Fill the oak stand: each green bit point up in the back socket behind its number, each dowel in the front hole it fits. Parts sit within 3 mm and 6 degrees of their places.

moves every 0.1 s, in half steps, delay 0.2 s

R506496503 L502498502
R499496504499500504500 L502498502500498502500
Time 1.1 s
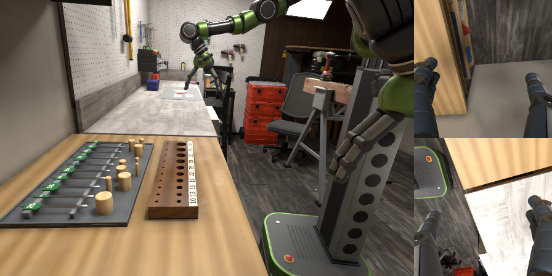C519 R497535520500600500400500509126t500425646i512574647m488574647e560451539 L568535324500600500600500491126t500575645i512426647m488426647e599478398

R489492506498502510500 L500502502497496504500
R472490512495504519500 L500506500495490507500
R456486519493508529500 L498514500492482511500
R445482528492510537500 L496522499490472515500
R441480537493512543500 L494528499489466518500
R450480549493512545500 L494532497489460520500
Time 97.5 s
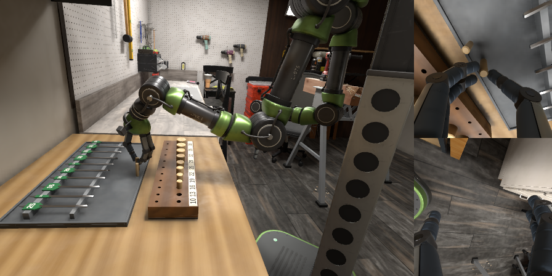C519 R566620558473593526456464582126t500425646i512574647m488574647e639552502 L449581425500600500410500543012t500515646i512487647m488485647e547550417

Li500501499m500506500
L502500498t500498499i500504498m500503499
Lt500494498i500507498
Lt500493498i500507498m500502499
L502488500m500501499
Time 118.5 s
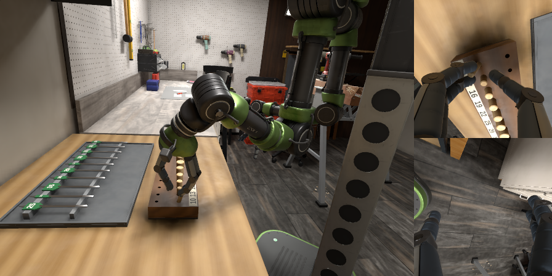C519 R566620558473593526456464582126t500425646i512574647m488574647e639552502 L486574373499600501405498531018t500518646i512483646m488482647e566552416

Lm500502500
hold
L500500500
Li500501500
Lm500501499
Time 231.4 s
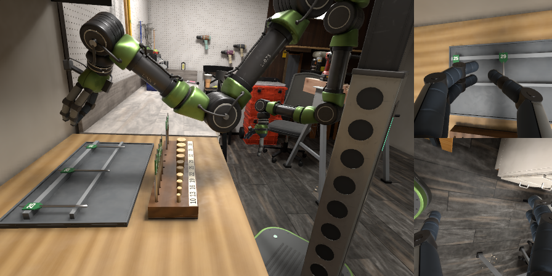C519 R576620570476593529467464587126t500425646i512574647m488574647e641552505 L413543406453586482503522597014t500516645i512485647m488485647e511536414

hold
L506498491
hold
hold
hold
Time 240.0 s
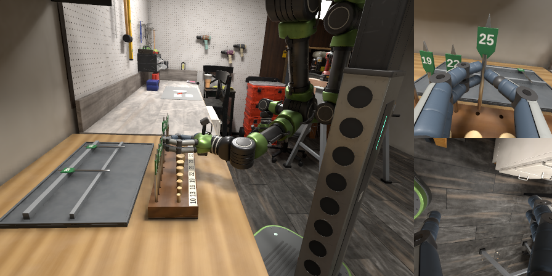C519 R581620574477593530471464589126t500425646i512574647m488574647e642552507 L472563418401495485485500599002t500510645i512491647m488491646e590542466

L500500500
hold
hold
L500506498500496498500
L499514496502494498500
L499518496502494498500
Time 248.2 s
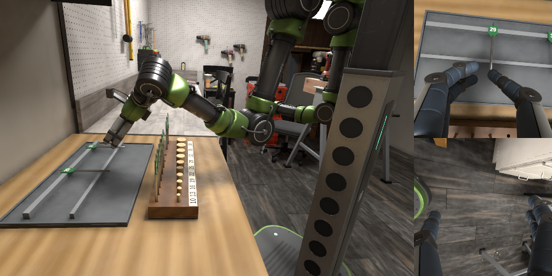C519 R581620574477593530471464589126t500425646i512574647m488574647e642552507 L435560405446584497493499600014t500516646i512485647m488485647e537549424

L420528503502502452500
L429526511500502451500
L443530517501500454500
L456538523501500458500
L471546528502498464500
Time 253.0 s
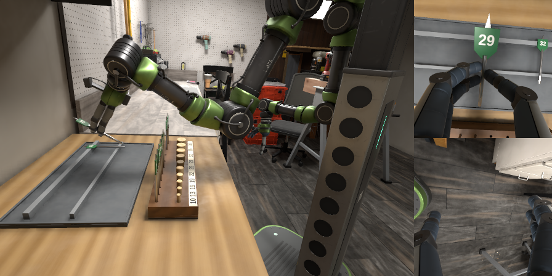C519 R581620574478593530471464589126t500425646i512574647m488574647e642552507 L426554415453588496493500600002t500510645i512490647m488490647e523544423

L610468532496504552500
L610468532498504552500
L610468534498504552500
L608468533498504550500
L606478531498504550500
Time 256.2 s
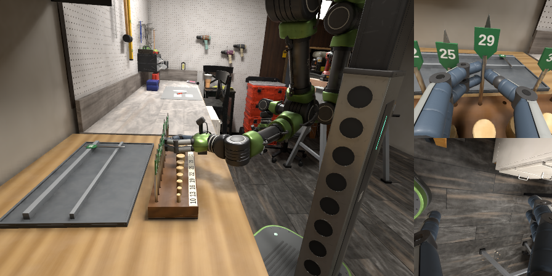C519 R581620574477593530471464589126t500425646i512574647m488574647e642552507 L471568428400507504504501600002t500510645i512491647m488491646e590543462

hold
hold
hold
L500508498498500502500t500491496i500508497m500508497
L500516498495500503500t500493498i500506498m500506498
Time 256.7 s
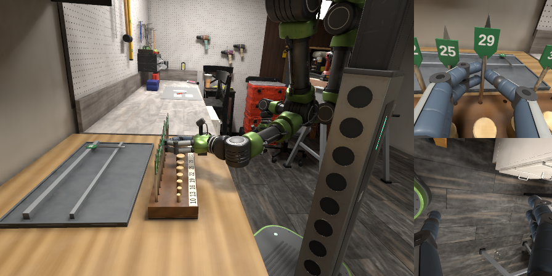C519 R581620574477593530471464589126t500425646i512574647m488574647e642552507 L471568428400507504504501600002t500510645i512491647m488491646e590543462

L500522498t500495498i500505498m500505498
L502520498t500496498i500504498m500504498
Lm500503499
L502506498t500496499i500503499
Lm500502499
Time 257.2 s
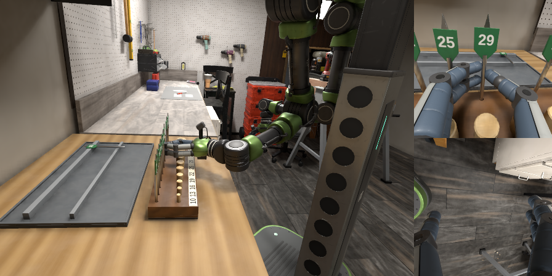C519 R581620574477593530471464589126t500425646i512574647m488574647e642552507 L471572428400505504504503600003t500511646i512490647m488491646e589543461

Lt500497499
Li500503499
hold
L500500498500500502500t500498500i500502500m500501500
Lt500499500i500501500m500501500
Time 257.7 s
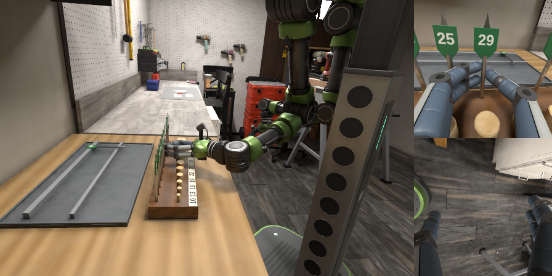C519 R581620574477593530471464589126t500425646i512574647m488574647e642552507 L471572428400505504504503600004t500511646i512490647m488490646e589543461

Lt500501500i500499500m500499500
Lt500503500i500497500m500497500
Lt500504500i500496500m500496500
Lt500504500i500496500m500496500
Lt500503499
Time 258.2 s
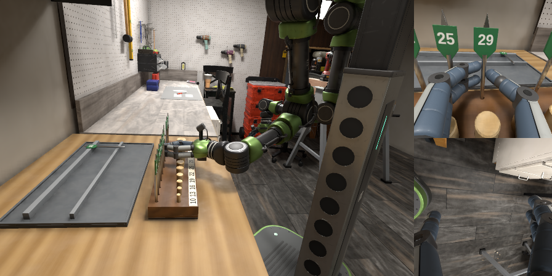C519 R581620574477593530471464589126t500425646i512574647m488574647e642552507 L471572428400504504504503600008t500513646i512488647m488489647e589543461

Lt500501499
hold
hold
Li500500499
hold
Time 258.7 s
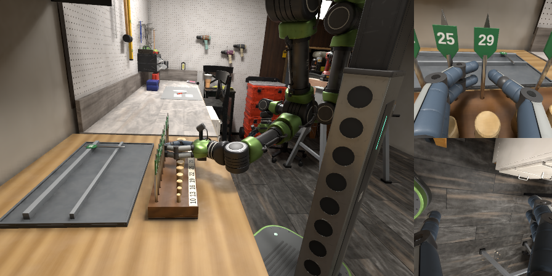C519 R581620574477593530471464589126t500425646i512574647m488574647e642552507 L471572428400504504504503600014t500516645i512485647m488485647e589543461

hold
hold
hold
hold
hold
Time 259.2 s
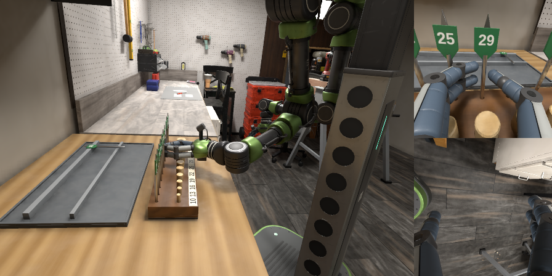C519 R581620574477593530471464589126t500425646i512574647m488574647e642552507 L471572428400504504504503600014t500516645i512485646m488485647e589543461

hold
L518498499
L533496499
L542488501501500496500
L539478506501502492500
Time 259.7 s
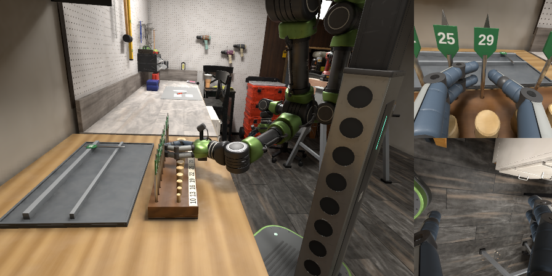C519 R581620574477593530471464589126t500425646i512574647m488574647e642552507 L472572428400505504504503600014t500516645i512485646m488485647e589543462

L532454517503506482500
L524428526504508474500
L515402535506508464500
L505386535507508459500
L484386526507508455500
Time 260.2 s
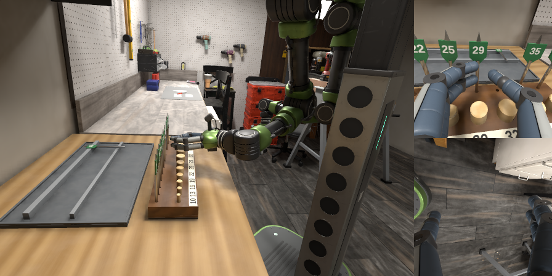C519 R581620574477593530471464589126t500425646i512574647m488574647e642552507 L479564431401515507507501600014t500516645i512485646m488485647e591540469

L462400512510506453500
L430422497510506453500
L405444489512504453500
L385472486512504453500
L374494490512502453500
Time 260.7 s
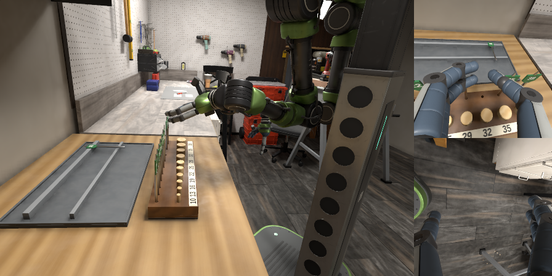C519 R581620574477593530471464589126t500425646i512574647m488574647e642552507 L473545435411545513511494599014t500516645i512485646m488485647e592543459

L369516497510500451500
L368528505508498451500
L368536515506498450500
L371542524504498452500
L373544534502498452500
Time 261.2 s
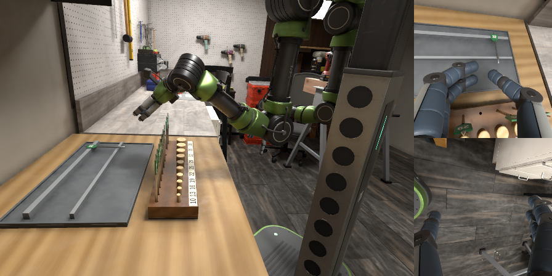C519 R581620574477593530471464589126t500425646i512574647m488574647e642552507 L447547434431571518508484598014t500516645i512485646m488485647e558552435

L378544543500498451500
L384544552498498451500
L392546558498498451500
L405552562500498451500
L417562562502498452500
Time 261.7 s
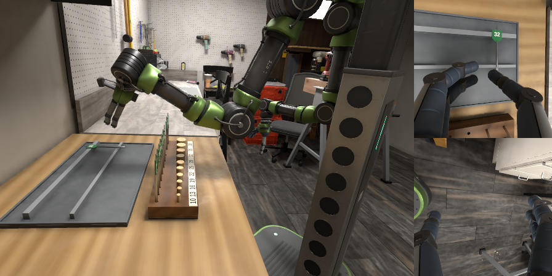C519 R581620574478593530471464589126t500425646i512574647m488574647e642552507 L422557442460590517501482598014t500516645i512485646m488485647e525546429

L436576559501498454500
L453584551503498456500
L475580543502498462500
L488568535503498470500
L498552524501498480500
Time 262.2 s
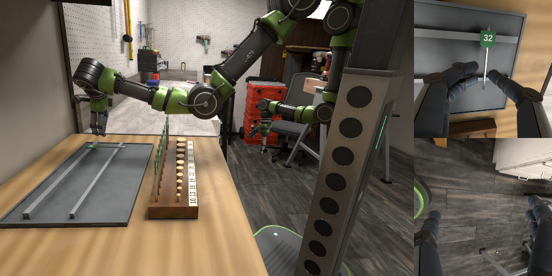C519 R581620574478593530471464589126t500425646i512574647m488574647e642552507 L408571454492598517493482598014t500516645i512485646m488485647e501532432

L502538512
L503522505
hold
L502502500500500500500
L502498500
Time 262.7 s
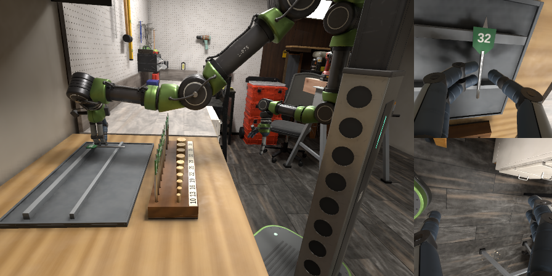C519 R581620574478593530471464589126t500425646i512574647m488574647e642552506 L407581458503598518490483598014t500516645i512485646m488485647e493526434

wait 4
L504496501
hold
hold
hold
L504510501500502500500
L506522499500504500500
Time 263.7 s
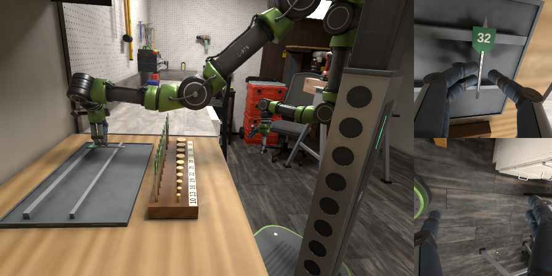C519 R581620574478593530471464589126t500425646i512574647m488574647e642552506 L407581459504598518490483598014t500516645i512485646m488485647e493526434

L506528499
L504524499500504500500
hold
L502506500
hold
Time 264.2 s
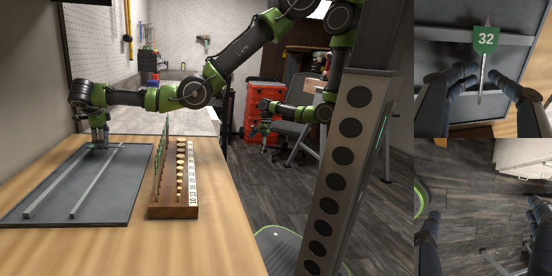C519 R581620574478593530471464589126t500425646i512574647m488574647e642552506 L407585458504598518492483598014t500516645i512485646m488485647e493526434

hold
hold
Lt500496500i500503500m500504500
Lt500495500i500504500m500505500
Lt500495500i500504500m500505500
Lt500495500i500504500m500505500
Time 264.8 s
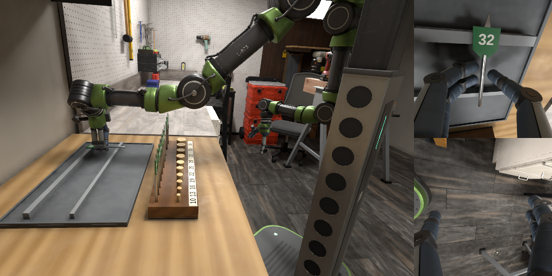C519 R581620574478593530471464589126t500425646i512574647m488574647e642552506 L407586459504598518493483598011t500514645i512486646m488487647e492525434

Lt500495500i500504500m500505500
Lt500501500i500504500m500500499
Lt500496498i500502499m500504498
Lt500492496i500505498m500507497
L504494501t500488494i500506496m500509496
L504480501t500489495i500507497
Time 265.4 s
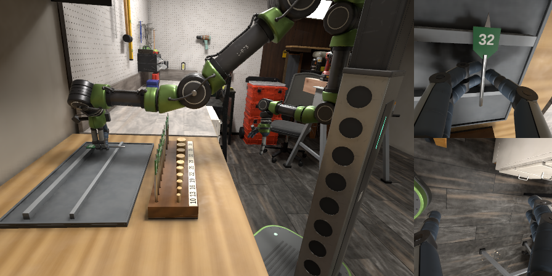C519 R581620574478593530471464589126t500425646i512574647m488574647e642552506 L407586458504598518493483598005t500512646i512490647m488490647e492525434

L502460498500500502500
L499438494500500510500i500508497
L496422487501500520500
L499410480501502533500
L506404473500504540500
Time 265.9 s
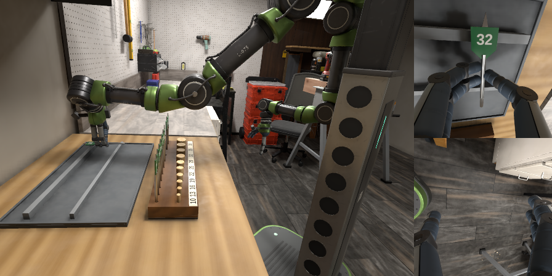C519 R581620574478593530471464589126t500425646i512574647m488574647e642552506 L407581458503598518493483598002t500510645i512490646m488491646e493526434

L526414466501504547500
L544430463500504551500
L569452462500504551500
L587466463500504553500
L607472466500504551500
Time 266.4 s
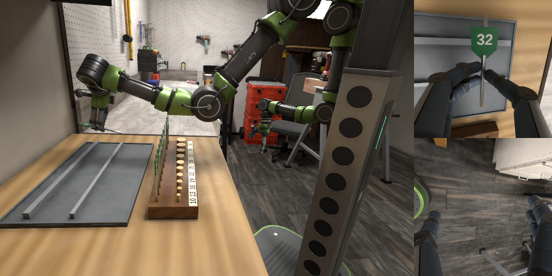C519 R581620574478593530471464589126t500425646i512574647m488574647e642552506 L408564453476595518500481598002t500510645i512490646m488491646e505536431

L622474471500502553500
L633470477498502552500
L641468482498502552500
L642464488496502550500
L643466492496500550500
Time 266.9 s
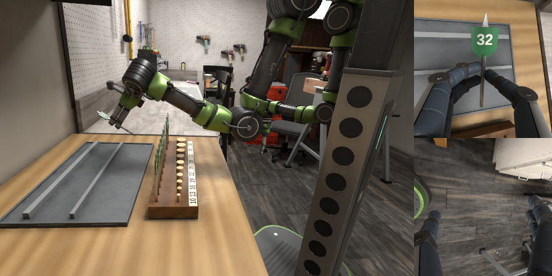C519 R581620574478593530471464589126t500425646i512574647m488574647e642552507 L428558446444581519509483598002t500510645i512490646m488491646e536550432

L638472498496500550500
L634482499496498552500
L620496499496498552500
L606508499496496552500
L578522496496498552500
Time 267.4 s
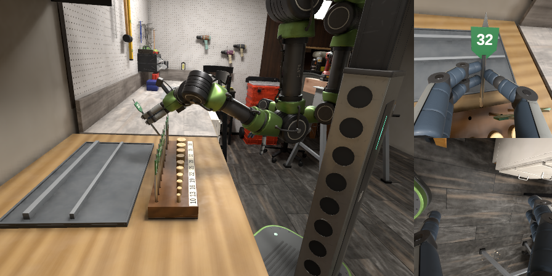C519 R581620574478593530471464589126t500425646i512574647m488574647e642552507 L456552444419556518514489598002t500510645i512490646m488491646e576551441

L552534492496500552500
L524542488496502550500
L507546483499502546500
L499542484498502538500
L498538486500500528500
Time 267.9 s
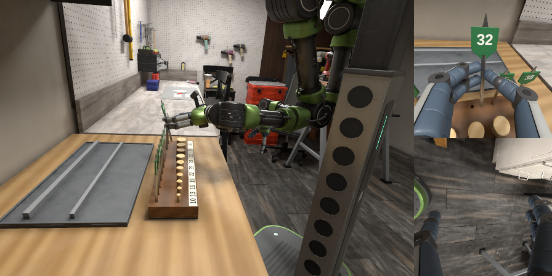C519 R581620574477593530471464589126t500425646i512574647m488574647e642552507 L471555443404524516516497599002t500510645i512490646m488491646e598541456

L500536490
L501534494
L503526496500500502500
hold
hold
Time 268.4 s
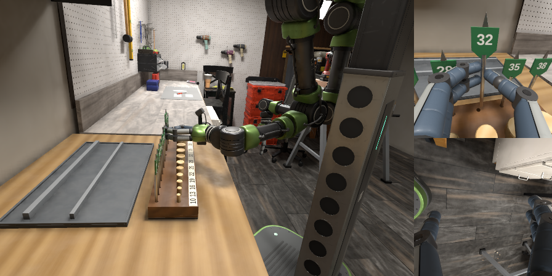C519 R581620574477593530471464589126t500425646i512574647m488574647e642552507 L470563441402506517517500599002t500510645i512490646m488491646e595542457

hold
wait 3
L498500498t500491496i500509496m500508497
hold
hold
hold
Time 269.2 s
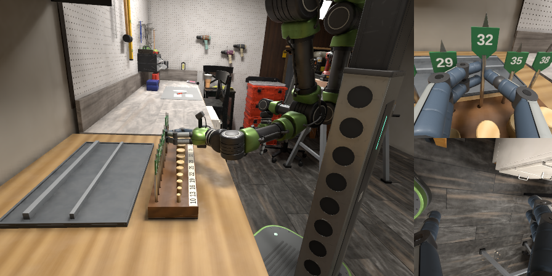C519 R581620574477593530471464589126t500425646i512574647m488574647e642552507 L470565441402506517517501599002t500510645i512490646m488491646e594542457

hold
L500502500498496498500
L500504500494494497500
L500506500
L500510498
L500514498
L500516498
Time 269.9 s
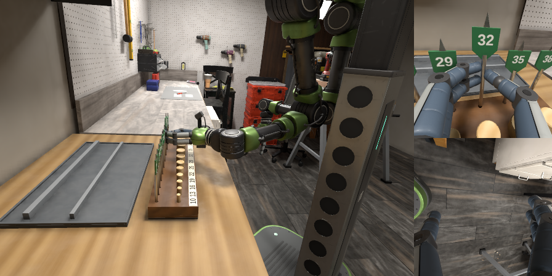C519 R581620574477593530471464589126t500425646i512574647m488574647e642552507 L470566441401507514514502599002t500510645i512490646m488491646e596542457

hold
hold
hold
hold
L500510498498500502500t500492497i500507497m500507497
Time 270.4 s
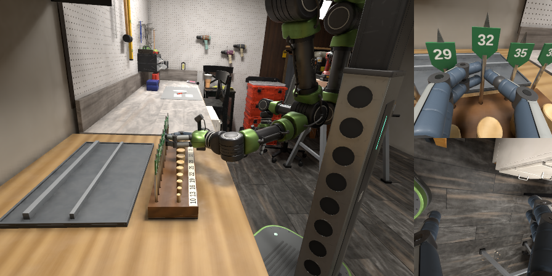C519 R581620574477593530471464589126t500425646i512574647m488574647e642552507 L470568441401508514514503599002t500510645i512490646m488491646e595542456

L500520498495500503500t500494498i500506498m500506498
L501526496t500496499i500505498m500505499
L500522498t500496499i500504498m500504499
L500514498t500497499i500503499m500503499
hold
Lt500497499i500502499m500502499
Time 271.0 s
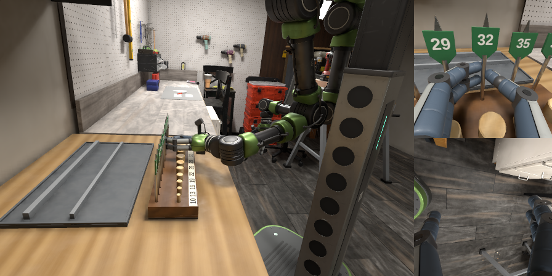C519 R581620574477593530471464589126t500425646i512574647m488574647e642552507 L470572440401506514514505599003t500511646i512490646m488491647e594543456

hold
Li500502499
hold
Lt500499500i500501500m500501500
Lt500501500i500501500m500501500
Lt500501500i500499500m500498500
Lt500503500i500497500m500497500
Lt500504500i500495500m500496500
